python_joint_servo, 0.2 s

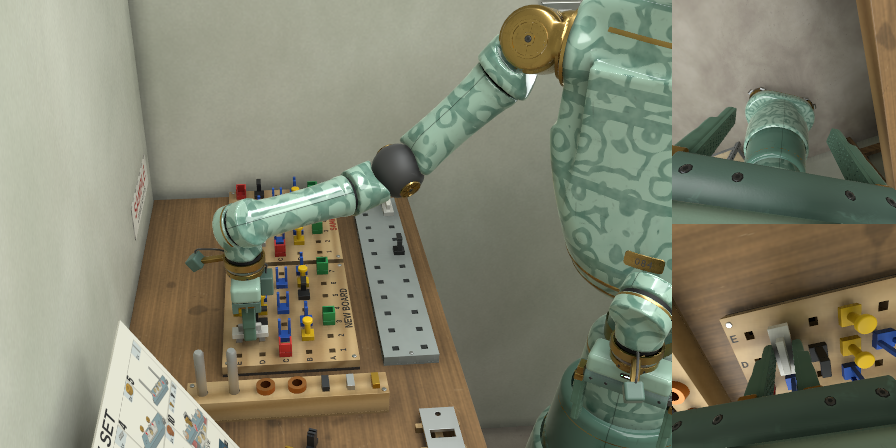R joints 22 34 17 58 60 -109 59, 392 -574 849, -1 1 -100, -81 -59 0, 21. L joints 15 -3 -36 102 66 -149 99, 346 42 899, 0 0 -100, 0 -100 0, 110. Torso joints 440. Base. Camera 1315 165 1774, -73 -45 -52, -52 85 0
right.servo_j([0.391, 0.591, 0.292, 1.012, 1.039, -1.902, 1.028])
right.gripper.move(0.021)
left.servo_j([0.256, -0.050, -0.624, 1.783, 1.151, -2.603, 1.722])
left.gripper.move(0.110)
torso.move(0.440)
base.move(0.000, 0.000, 0.000)

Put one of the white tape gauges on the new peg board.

right.servo_j([0.392, 0.591, 0.287, 0.996, 1.031, -1.882, 1.016])
right.gripper.move(0.000)
left.servo_j([0.257, -0.051, -0.625, 1.781, 1.151, -2.603, 1.722])
